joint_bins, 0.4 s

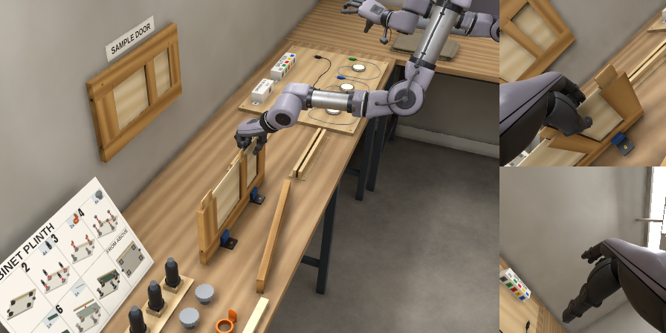R joints -33 5 134 122 30 -150, 391 -295 1224, 57 -59 -57, 76 12 64, 96, tips 15 -12 123, 26 105 124, 5 106 125, -16 106 122, -40 102 103. L joints 5 24 81 38 -45 -22, 519 423 1053, 11 0 -99, -97 20 -11, 20, tips 15 -30 124, 22 -66 125, 5 -65 125, -11 -41 60, -27 -39 54. Torso joints 783. Base. Camera -10 1694 2010, 31 -74 -60, -92 -39 1

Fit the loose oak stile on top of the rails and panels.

128 128 128 128 128 128 255 128 128 128 128 128 128 128 128 128 128 128 128 128 128 128 128 128 128 128 128 128 117 128 134 128 129 122 128 128 122 128 128 128 130 128 128 130 128 128 128 128
